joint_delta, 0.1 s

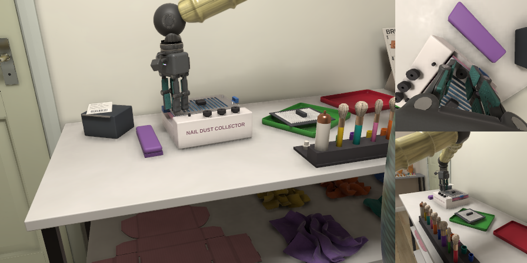R joints 115 10 58 83 -60 -69 -39, 798 98 108, 0 0 -100, 98 17 -1, 32. Torso joints 530. Base. Camera -50 513 387, 81 -46 -37, -51 -86 -4

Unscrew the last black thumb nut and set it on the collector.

R521486465499537525748500 B500500500
